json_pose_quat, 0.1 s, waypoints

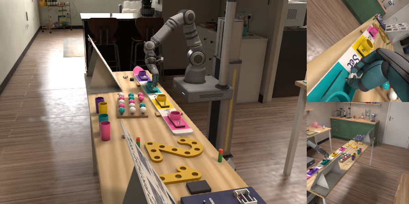R 395 209 56, 5 3 -100, 2 100 3, 12, tips 12 24 104, 18 47 106, 3 51 105. Base. Camera 850 1777 589, -26 -89 -36, -96 27 2
{"arm": {"position": [0.395, 0.209, 0.056], "rotation": [0.024, 0.011, 1.000, 0.015], "gripper": 0.012, "thumb": [0.012, 0.024, 0.104], "index": [0.018, 0.047, 0.106], "middle": [0.003, 0.051, 0.105]}, "base": [0.000, 0.000, 0.000]}

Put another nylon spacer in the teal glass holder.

{"arm": {"position": [0.395, 0.209, 0.048], "gripper": 0.001, "thumb": [0.013, 0.030, 0.103], "index": [0.017, 0.042, 0.104], "middle": [0.003, 0.049, 0.104]}, "base": [0.000, 0.001, 0.000]}
